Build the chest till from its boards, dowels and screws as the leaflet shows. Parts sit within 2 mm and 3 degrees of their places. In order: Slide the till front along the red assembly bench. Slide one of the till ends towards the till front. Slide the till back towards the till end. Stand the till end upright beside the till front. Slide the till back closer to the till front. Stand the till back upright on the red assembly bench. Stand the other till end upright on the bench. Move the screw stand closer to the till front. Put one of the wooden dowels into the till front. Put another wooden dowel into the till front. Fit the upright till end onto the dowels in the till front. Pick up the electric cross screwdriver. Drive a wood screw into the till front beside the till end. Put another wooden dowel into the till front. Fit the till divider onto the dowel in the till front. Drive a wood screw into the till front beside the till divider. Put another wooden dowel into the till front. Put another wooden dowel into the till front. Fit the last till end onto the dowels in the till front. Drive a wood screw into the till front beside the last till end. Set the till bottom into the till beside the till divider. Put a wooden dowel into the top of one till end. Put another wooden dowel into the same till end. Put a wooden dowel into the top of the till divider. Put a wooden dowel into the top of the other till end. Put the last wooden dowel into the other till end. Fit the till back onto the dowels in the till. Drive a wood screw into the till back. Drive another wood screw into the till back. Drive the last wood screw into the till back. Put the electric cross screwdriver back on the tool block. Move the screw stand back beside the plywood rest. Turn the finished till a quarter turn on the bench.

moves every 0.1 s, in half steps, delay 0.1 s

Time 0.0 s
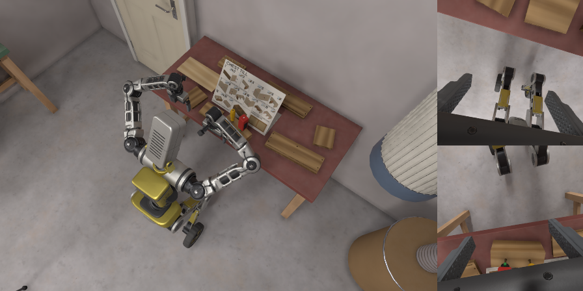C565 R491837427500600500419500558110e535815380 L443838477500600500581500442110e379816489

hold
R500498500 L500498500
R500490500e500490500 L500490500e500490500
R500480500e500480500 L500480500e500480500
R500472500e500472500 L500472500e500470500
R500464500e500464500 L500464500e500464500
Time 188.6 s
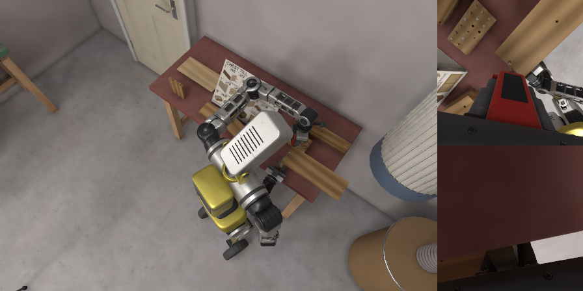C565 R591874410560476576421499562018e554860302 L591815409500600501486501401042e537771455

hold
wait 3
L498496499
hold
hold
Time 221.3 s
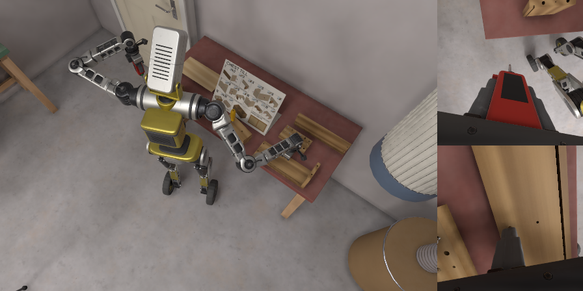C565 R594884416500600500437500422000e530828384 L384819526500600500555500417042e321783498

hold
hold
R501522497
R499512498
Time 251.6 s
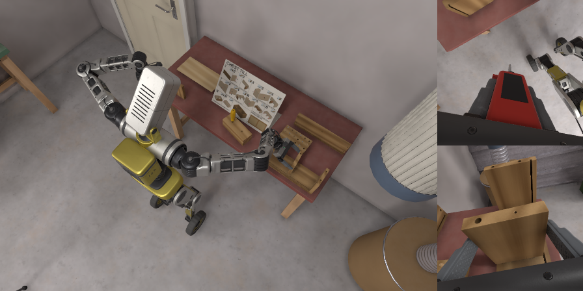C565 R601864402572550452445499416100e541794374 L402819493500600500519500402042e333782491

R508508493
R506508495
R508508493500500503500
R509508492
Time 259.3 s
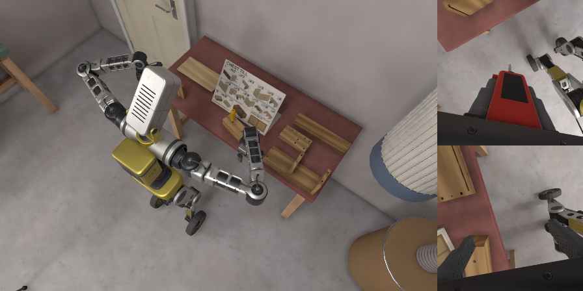C565 R529846407500600499437499422110e535786335 L403818493500600500519500402042e333782491

R440502507
R469500503
R489500502
hold
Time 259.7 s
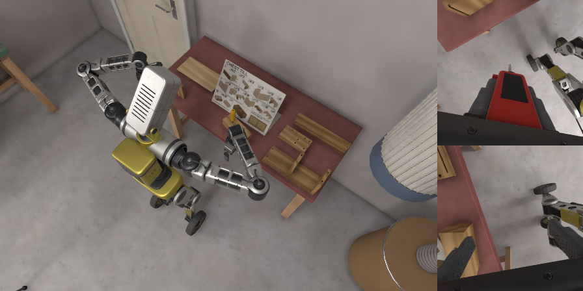C565 R515846408499600499437499422110e537786340 L403818493500600500519500402042e333782491

hold
hold
B494500493
B482500479
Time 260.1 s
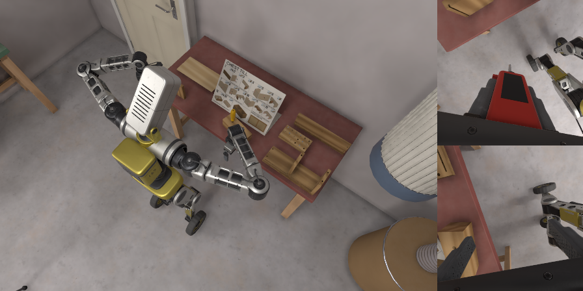C565 R515846408499600499437498423110e536786338 L403819493500600500519500402042e333782491

R499500496 B467501463
B455502451
L499496496 B447503442
R500498497 B442503436
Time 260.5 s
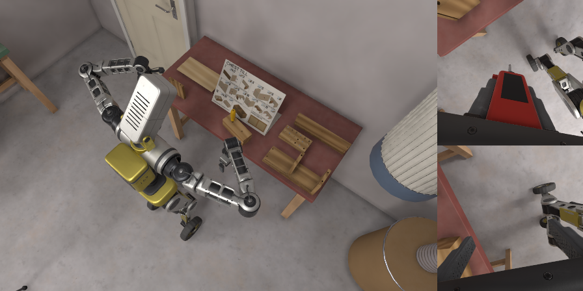C565 R507846383498600499428498431110e516786307 L406818481500600500507500400042e337782488

B442504435
B445503439
B452503446
B462502457
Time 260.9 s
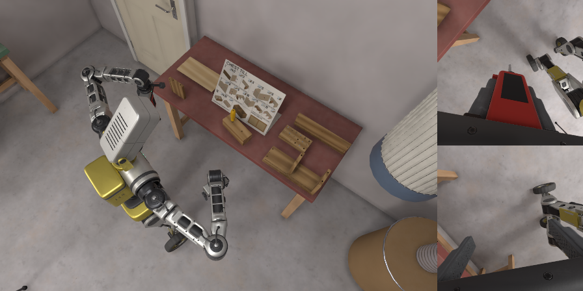C565 R489846350498600500417499445110e490786278 L407818464500600500490500401042e340782483

R501502503 B475501471
R503502504 B490500487
R504502504 L503500504 B503500494
L503500504 B514500489
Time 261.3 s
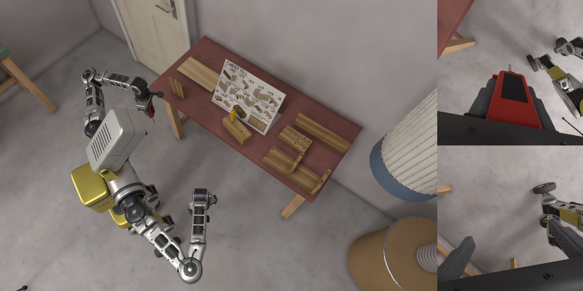C565 R478846334499600500412499453110e472786262 L406818455500600500480500402042e343782481

B523499478
B533499467
R501502498 B541498458
B549498450
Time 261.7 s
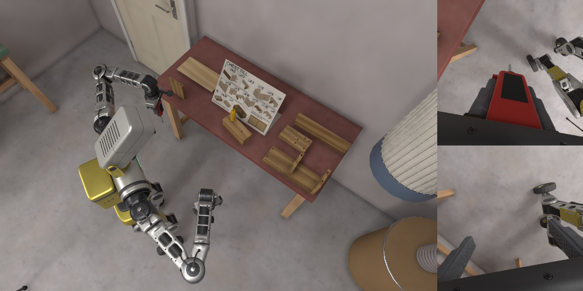C565 R486846332499600500408499460110e475786261 L425818458500600500472500404042e367782491

L503498499 B555497443
B560497438
L502498499 B563496436
R500500498 B565496434
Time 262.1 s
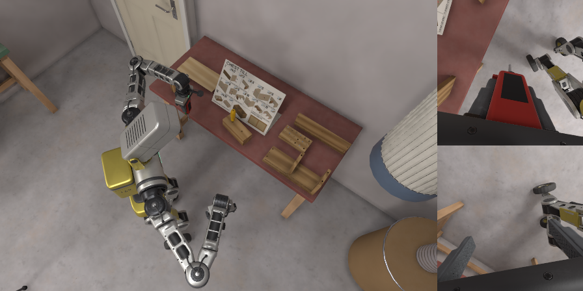C565 R501846326498600500403499475110e478786257 L460818460500600500458500409042e403782500

B565496434
L500498498 B563496435
B560496438
B556497443
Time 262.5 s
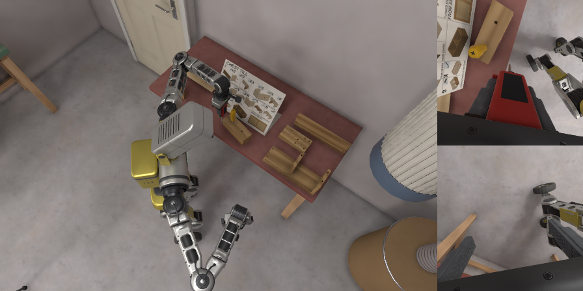C565 R520846312498600500400498497110e483786250 L511819452500600500438500421042e471782504

B550498450
B542498458
B533499466
R498500500 L496496501 B524499475
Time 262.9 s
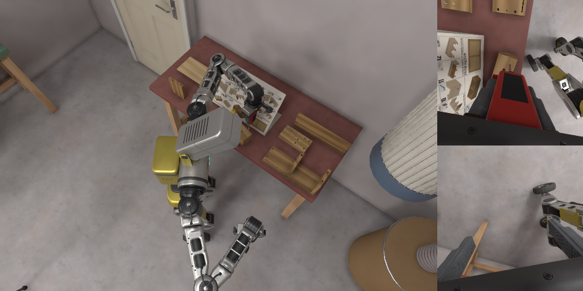C565 R532846301498600501401498512110e485786246 L543819441499600500427500431042e508782499

B514500485
R498498502 L496498503 B506500497
R498498502 B509500514
B519501532
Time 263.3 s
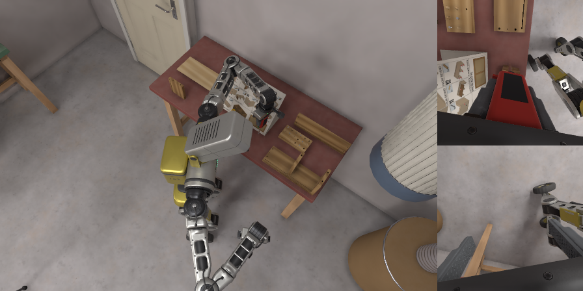C565 R534846298498600501401498516110e486786245 L551819438500600500425500434042e515782497

B530502547
R506502501 L504500501 B535502554
L500498502 B534501552
B527501541
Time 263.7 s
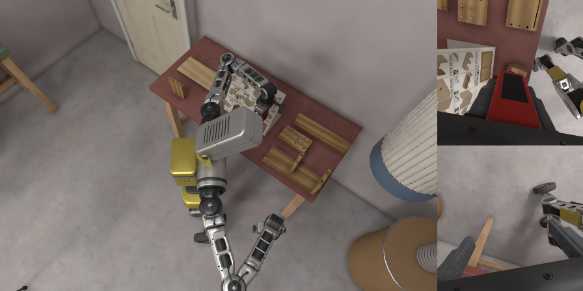C565 R559846309498600500400498501110e523786250 L553819450500600500436500423042e508782504

B516500524
hold
L496496496
R496498498
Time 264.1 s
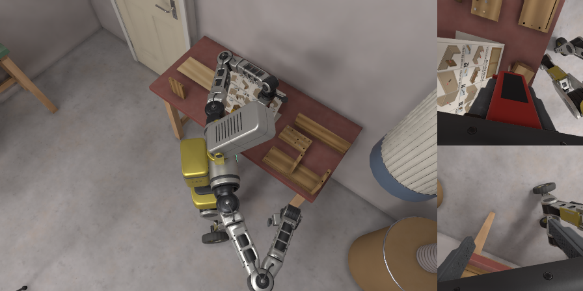C565 R569846315498600500400498494110e533786252 L555819455500600500441500419042e507782505

hold
hold
hold
L500498500
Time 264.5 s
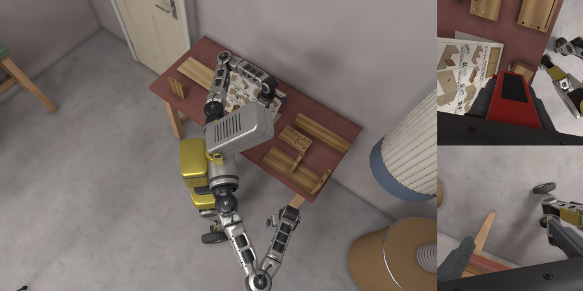C565 R568846314498600500400498495110e532786252 L554818454500600500440500420042e507782505

hold
hold
hold
L520506494500490500500
L544516487500478500500
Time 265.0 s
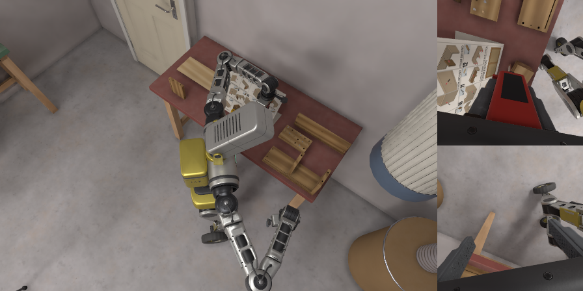C565 R568846314498600500400498495110e532786252 L555818454500600500440500420042e507782505

L575530478500464500500
L599540470500452500500
L609544466500446500500
L613546466502444498500
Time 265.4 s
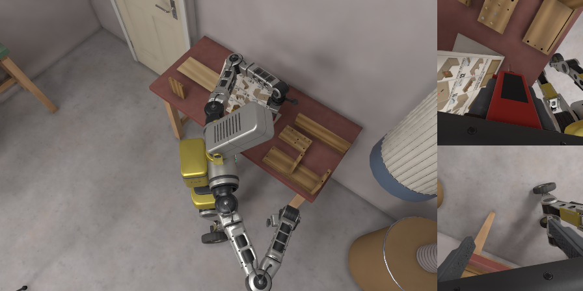C565 R568846314498600500400498495110e532786252 L570825450499600500464500407042e521783500

L613546466502444498500e585510448
L611546464500444498500e579510442
L611544464500446496500e577512434
L605540466500450496500e572512430
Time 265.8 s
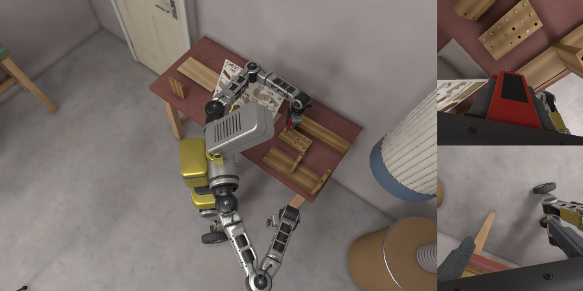C565 R568846314498600500400498495110e532786252 L598837441499600500511500401042e545787485

L581528474500462498500
L552516483500476498500
L528504493500486498500
L512500498
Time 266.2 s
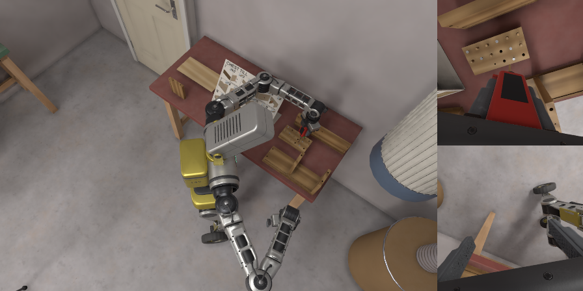C565 R568846314498600500400498495110e532786252 L614843436499600501535501407042e553788475

L504498498
hold
hold
L500496500
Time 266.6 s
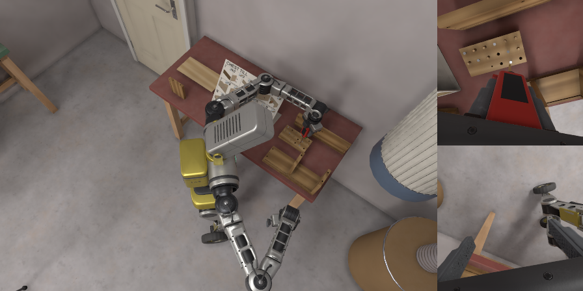C565 R568846314498600500400498495110e532786252 L615843436500600500537500407042e554788474

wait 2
L502506498
L504514498
L504520498
L502520498
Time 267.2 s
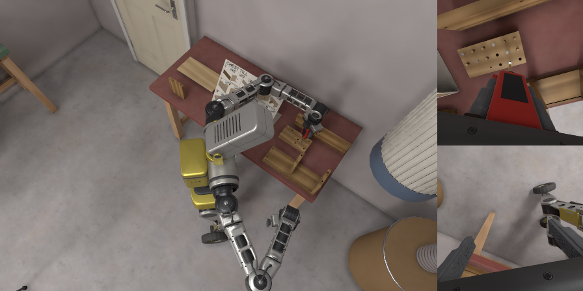C565 R568846314498600500400498495110e532786252 L615846435500600500537500407042e554790474

L502518498
L502514498
L500510500
L500506502
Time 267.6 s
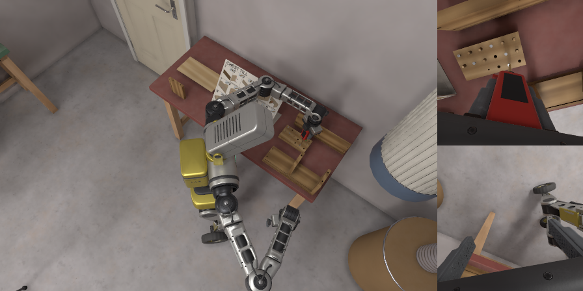C565 R568846314498600500400498495110e532786252 L616849435500600500537500407042e554791473

L498508504
hold
hold
L496508500
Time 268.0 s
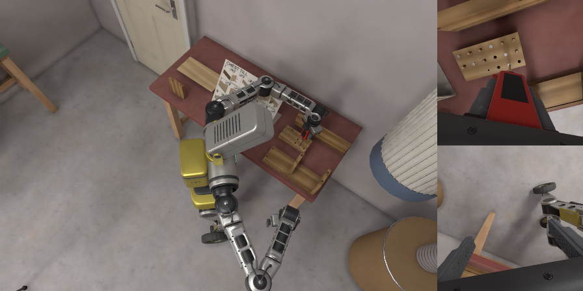C565 R568846314498600500400498495110e532786252 L616850435501600500537500407042e554792473

hold
L500508498
L502508500
L502508502
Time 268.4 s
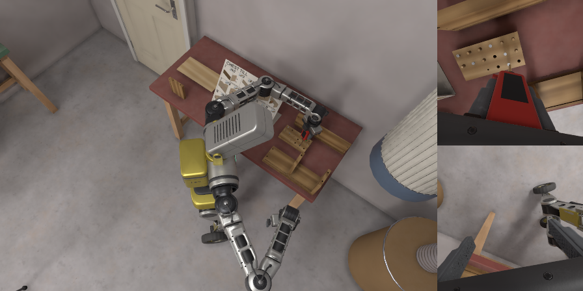C565 R568846314498600500400498495110e532786252 L616850435500600500537500407042e555792473

L500508504
hold
L498508504
L498506502
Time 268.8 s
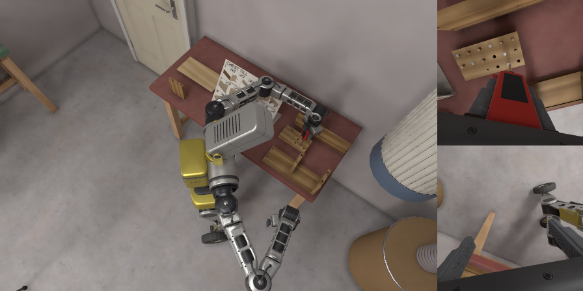C565 R568846314498600500400498495110e532786252 L616850435500600499537499407042e555792473

L498498502
L498488504
L498474502
L500462498
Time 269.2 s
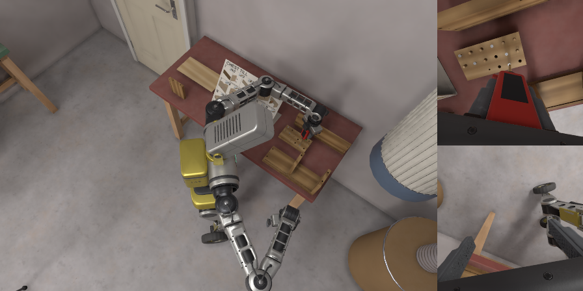C565 R568846314498600500400498495110e532786252 L616848435500600501537501407042e554791473

L500464498
L500470500
L500478500
L500486500
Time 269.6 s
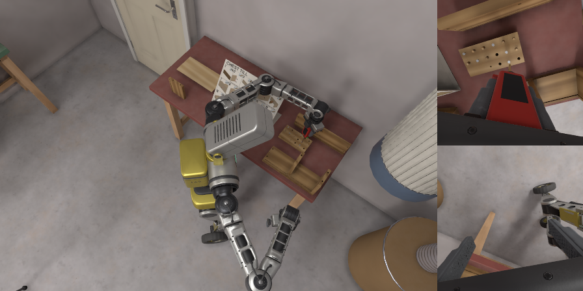C565 R568846314498600500400498495110e532786252 L616841435500600501537501407042e554788473

hold
hold
hold
L498508500
L496518500
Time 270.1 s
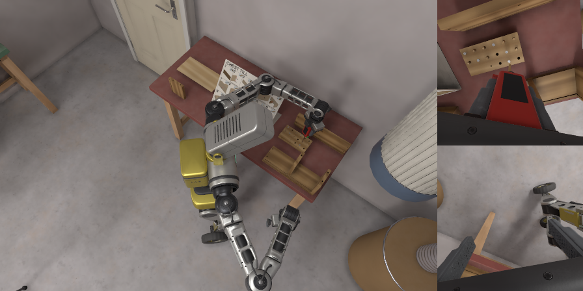C565 R568846314498600500400498495110e532786252 L616840435500600500537500407042e555788473

L498524502
L500526502e500504500
L500524502
L498522502
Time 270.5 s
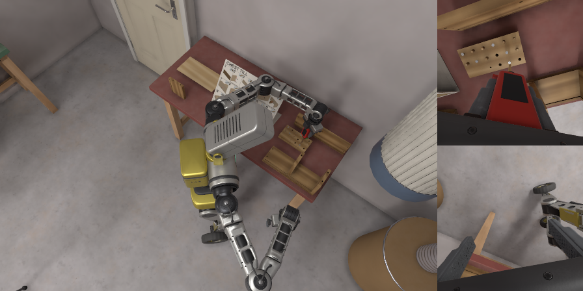C565 R568846314498600500400498495110e532786252 L615846435500600500537500407042e554790473

L498518502
L500512500
L500506500
L498508500
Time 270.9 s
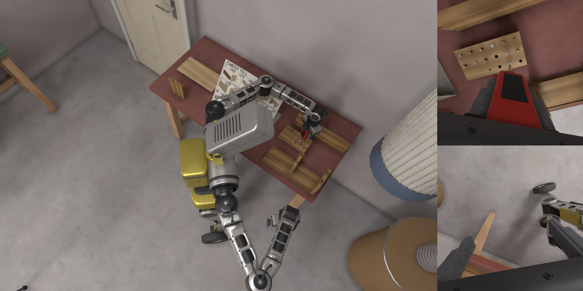C565 R568846314498600500400498495110e532786252 L615850436500600500537500407042e554791473

L496510500
L496510498
hold
L500506496
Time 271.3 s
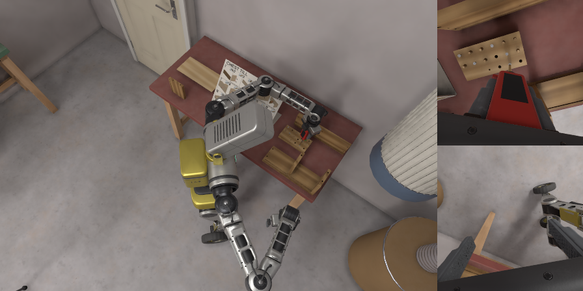C565 R568846314498600500400498495110e532786252 L615850435500600501537500407042e554792474

L504506500
L504506502
L502506504
L500506504
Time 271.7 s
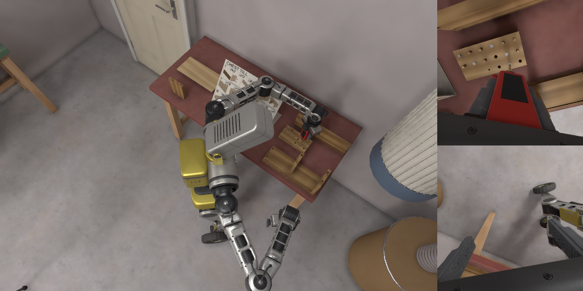C565 R568846314498600500400498495110e532786252 L616850435500600500537501407042e554792473

L498506504
L496506504502500500500
L496506502
L498506500
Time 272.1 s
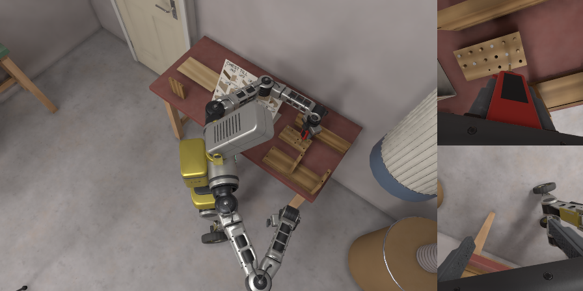C565 R568846314498600500400498495110e532786252 L615850436500600500537500407042e554792474

L500506500
L500504500
L500496500
L500486500
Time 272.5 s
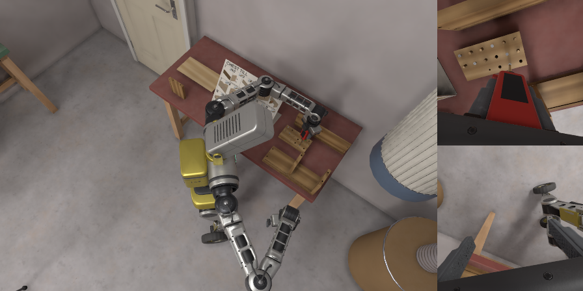C565 R568846314498600500400498495110e532786252 L615850436500600501537501407042e554792473

L500472500
L500462500
L500462500
L500470500
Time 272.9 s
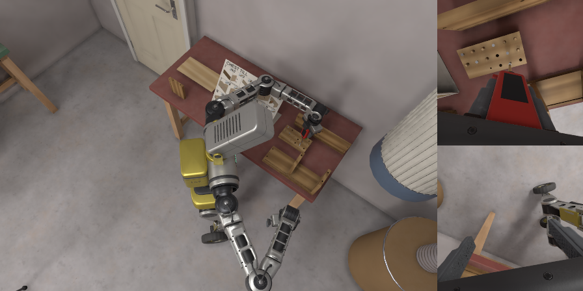C565 R568846314498600500400498495110e532786252 L615846436500600501537501407042e554790474

L500478500
L500486500
hold
hold
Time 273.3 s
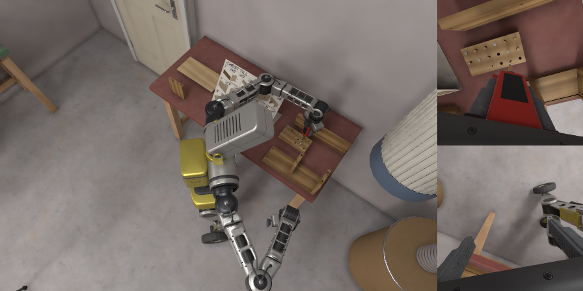C565 R568846314498600500400498495110e532786252 L615841436500600501537501407042e554788474

hold
R522494482498502486460 L484486510
R551486463495504468460 L467470523
R587474450493504448460 L451450545
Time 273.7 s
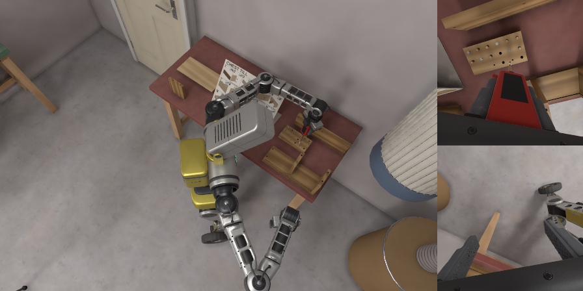C565 R574845310510599499401510496070e528786251 L612838438500600501537501407042e551787477

R621462445491504432480 L443438565e443470563
R635454453492502426500 L462436583
R635446465490496424500 L490444598
R624438481490488424500 L510462608
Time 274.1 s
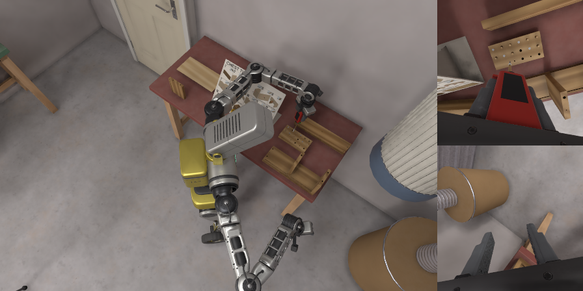C565 R598836301554584493416554496050e523786249 L604826453500600501537501407042e543782487

R608430496490484424500 L520482614
R592426510488478428500 L524506613
R578426524485472432500 L524524601
R559434539481468438500 L516526572e500502500
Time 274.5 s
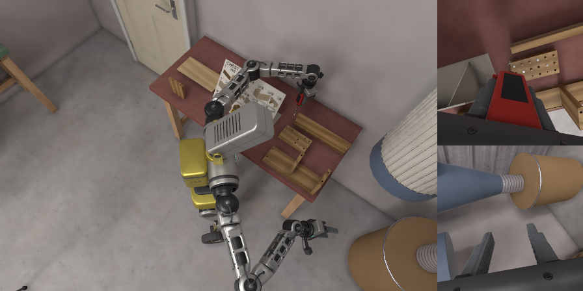C565 R621821301591542498458589480050e523787249 L608825477499600500537500407042e538781490

R543442551477466441500 L509518540
R525456561475462445500 L504506516
R508474572471460451500e528508509
R494494582467460455500e534510513 L500498500
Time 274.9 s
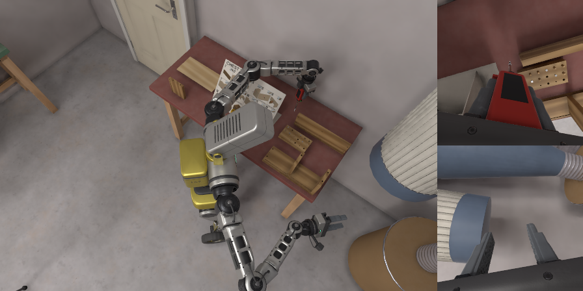C565 R629810313598503521506591459050e527790250 L610828486500600501537501407042e539782490

R486510590461460459500
R478538592457460465500
R472560589453460469500
R472584587449464473500
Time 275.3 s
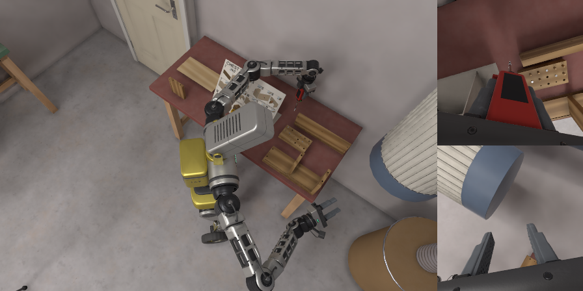C565 R625818335583487555549564441050e537794254 L610828486500600501537501407042e539782490

R474602581446468477500e549522529
R476622572442470481500e551524535
R481634560440474483500e549530539
R493642552442480487500e551532545
